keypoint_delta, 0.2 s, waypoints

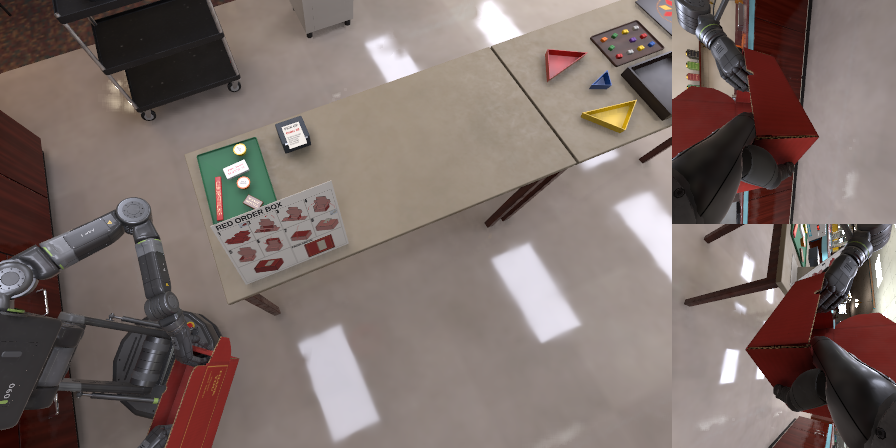R -496 1179 -235, 58 80 -13, 21 0 98, 4, tips 14 37 124, 21 56 124, 4 57 124, -12 58 121, -27 57 109. L -451 1179 9, 60 79 -12, 19 0 98, 5, tips 13 -35 124, 21 -55 125, 4 -56 124, -12 -57 122, -28 -57 109. Base. Camera 1309, -3 94 35, 100 3 0

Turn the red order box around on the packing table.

R500500501501499504499499495t501517494i499492497m500496498r499500500l500500500 L500500500499500495501500505t500487496i500506498m500502499r500501499l500500500 B479525492
